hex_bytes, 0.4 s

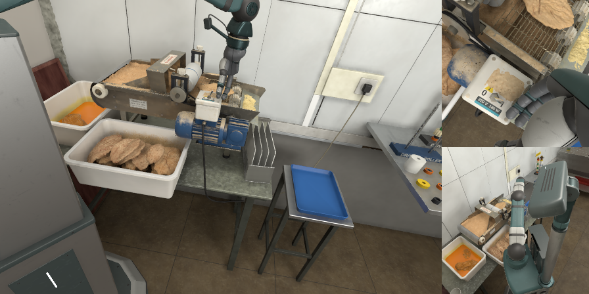R 35 311 683, -21 77 -60, 18 64 75, 30, tips 15 24 124, 21 69 125, 4 69 125. Base. Camera 1465, 7 60 79, 99 -12 0

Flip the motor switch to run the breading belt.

8A27BB818800800800B05800800800800800800800800800800800800
